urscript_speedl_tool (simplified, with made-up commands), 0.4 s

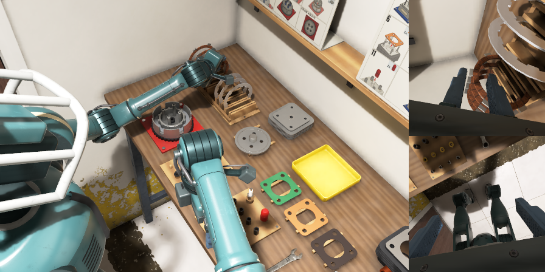R -9 759 454, 0 100 0, 32 0 -95, 110. L 45 920 1123, 38 46 80, -45 85 -27, 30. Base. Camera 1047, 0 75 66, 100 0 0

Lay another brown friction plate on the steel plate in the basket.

right: speedl(in_tool([0.000, 0.000, 0.000, 0.00, 0.00, 0.00]), a=5)
right: rq_move(0)
left: speedl(in_tool([0.000, -0.001, 0.032, 0.00, 0.00, 0.02]), a=5)
left: rq_move(185)
set_base([0.000, 0.000, 0.000])
